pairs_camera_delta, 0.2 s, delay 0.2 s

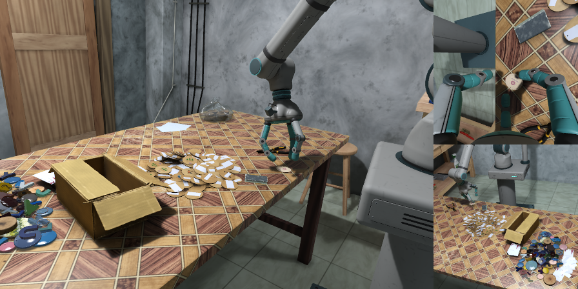R 227 35 1030, 8 100 1, -42 3 91, 65, tips 0 -43 179, 37 21 179, -36 21 179. Camera 412, 7 -94 -33

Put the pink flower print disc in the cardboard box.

position x=+2 y=+0 z=+7 rotation rx=+0.4 ry=+1.0 rz=+0.2 grip=+1 thumb thumb_x=+0 thumb_y=+0 thumb_z=+1 index index_x=+0 index_y=+0 index_z=+0 middle middle_x=+0 middle_y=+0 middle_z=+0
